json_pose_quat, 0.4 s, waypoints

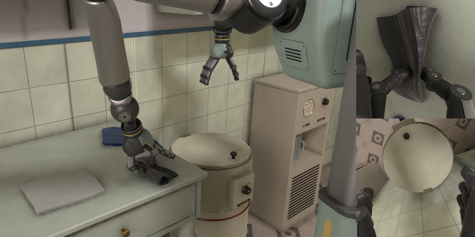R 623 20 1049, 0 0 -100, 0 100 0, 126, tips 0 -75 145, 23 74 147, 0 74 147, -23 74 147. L 308 435 876, 23 -30 -92, -22 91 -35, 4, tips 0 13 144, 23 -84 143, 0 -9 146, -23 -77 145. Camera -634 701 1393, 87 -34 -34, -37 -93 0
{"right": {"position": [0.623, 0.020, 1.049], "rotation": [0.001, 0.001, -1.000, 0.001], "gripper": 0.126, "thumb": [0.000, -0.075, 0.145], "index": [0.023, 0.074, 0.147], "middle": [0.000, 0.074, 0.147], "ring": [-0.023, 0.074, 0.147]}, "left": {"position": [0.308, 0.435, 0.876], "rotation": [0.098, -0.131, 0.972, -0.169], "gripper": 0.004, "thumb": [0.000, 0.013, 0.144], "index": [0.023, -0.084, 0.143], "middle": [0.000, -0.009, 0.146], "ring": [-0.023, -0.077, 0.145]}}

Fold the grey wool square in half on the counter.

{"right": {"position": [0.623, 0.021, 1.049], "rotation": [0.000, 0.000, -1.000, 0.001]}, "left": {"position": [0.306, 0.441, 0.875], "rotation": [0.063, -0.140, 0.983, -0.101], "gripper": 0.065, "thumb": [0.000, 0.045, 0.145], "index": [0.023, -0.100, 0.131], "middle": [0.000, -0.043, 0.147], "ring": [-0.023, -0.099, 0.133]}}
